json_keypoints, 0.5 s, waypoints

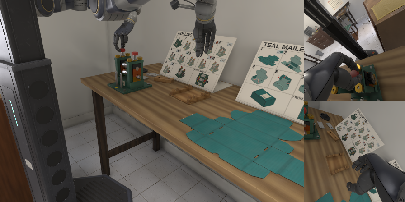R 375 -372 248, 0 0 -100, 94 35 0, 44, tips 15 17 124, 22 76 126, 4 76 126, -13 76 121, -27 78 109. L 438 106 197, -1 1 -100, 100 6 0, 16, tips 22 -33 123, 24 -59 124, 8 -68 126, -10 -43 56, -22 -42 51. Base. Camera -405 -717 411, 74 54 -41, 59 -81 0
{"right": {"points": [374.6, -371.2, 367.9, 344.9, -382.8, 247.9, 404.5, -360.5, 247.9], "thumb": [15.0, 17.5, 124.2], "index": [21.5, 76.0, 125.7], "middle": [4.1, 76.1, 125.7], "ring": [-12.7, 76.3, 121.2], "little": [-27.3, 78.3, 109.0]}, "left": {"points": [439.1, 104.3, 317.3, 456.4, 106.6, 197.2, 420.5, 104.6, 197.4], "thumb": [22.5, -32.7, 123.1], "index": [23.6, -58.9, 124.4], "middle": [7.7, -68.3, 125.7], "ring": [-10.2, -43.3, 55.7], "little": [-21.8, -41.9, 50.6]}, "base": [0.0, 0.0, 0.000]}

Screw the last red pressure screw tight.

{"right": {"points": [374.8, -373.9, 366.8, 345.2, -385.1, 246.8, 404.8, -362.9, 246.8], "thumb": [15.2, 17.3, 124.2], "index": [21.5, 76.7, 125.6], "middle": [4.2, 76.2, 125.7], "little": [-27.4, 78.4, 109.0]}, "left": {"points": [439.4, 97.5, 318.2, 469.0, 99.6, 198.2, 409.8, 96.1, 198.2], "thumb": [14.2, -18.8, 124.5], "index": [23.6, -74.5, 125.2], "middle": [6.4, -73.8, 125.8], "ring": [-10.2, -41.3, 59.7], "little": [-20.9, -38.9, 54.8]}, "base": [0.0, -0.2, -0.001]}
